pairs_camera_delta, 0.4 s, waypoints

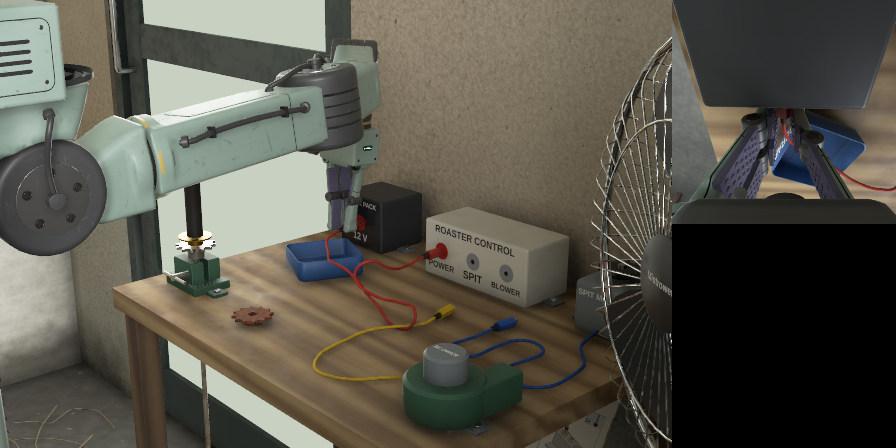R 15 -8 1551, -5 97 25, 64 23 -73, 11. Base. Camera 520, -2 -95 -30

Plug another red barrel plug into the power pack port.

position x=+10 y=-5 z=+7 rotation rx=+1.7 ry=+0.7 rz=-2.2 grip=-11
